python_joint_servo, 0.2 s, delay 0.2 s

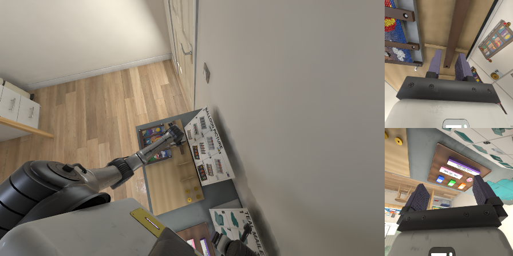R joints -48 -5 0 142 0 -105 1, 75 -211 1077, -20 7 -98, -7 -100 -6, 94. L joints -2 14 -16 83 13 -78 65, 364 246 894, 0 0 -100, 77 -63 0, 32. Torso joints 673. Base. Camera 207 31 1796, 30 20 -93, 56 -83 0
right.servo_j([-0.838, -0.079, -0.003, 2.471, 0.005, -1.841, 0.011])
right.gripper.move(0.094)
left.servo_j([-0.029, 0.246, -0.283, 1.454, 0.235, -1.362, 1.132])
left.gripper.move(0.032)
torso.move(0.673)
base.move(0.000, 0.000, 0.000)

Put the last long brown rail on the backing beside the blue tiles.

right.servo_j([-0.838, -0.079, -0.002, 2.471, 0.007, -1.841, 0.011])
left.servo_j([-0.014, 0.233, -0.290, 1.420, 0.227, -1.343, 1.132])
